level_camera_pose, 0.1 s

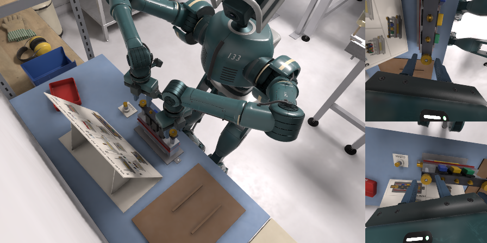R -100 793 617, -1 100 -1, 89 0 -46, 44. L 16 800 490, 1 100 0, 83 0 55, 44. Base. Camera 984, 5 83 55, 100 -6 0
R475698404499600499589500454044 L504700372501600500583500555044 B500500500

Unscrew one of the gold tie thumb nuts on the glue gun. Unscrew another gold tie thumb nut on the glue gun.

R475701404499600499589500454044 L504701373500600500583500555044
